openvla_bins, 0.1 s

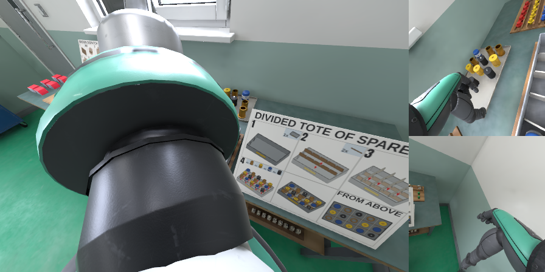R 462 167 -182, 9 64 76, 94 -31 15, 96, tips 15 -12 123, 21 106 124, 4 106 125, -13 107 122, -28 104 102. L -61 -224 713, 8 65 76, -89 38 -24, 25, tips 15 -19 125, 15 -74 126, 7 -43 74, -10 -40 66, -22 -39 59. Base. Head 71 48. Camera 533, -8 -64 -76

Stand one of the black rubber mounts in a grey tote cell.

128 128 128 128 128 128 255 128 128 128 128 128 128 128 128 128 128 128 128 128 128 128 141 116 136 128 126 125 68 128 128 128 128 128 128 128 128 128 128 128 128 128 128 128 128 128 128 128 128
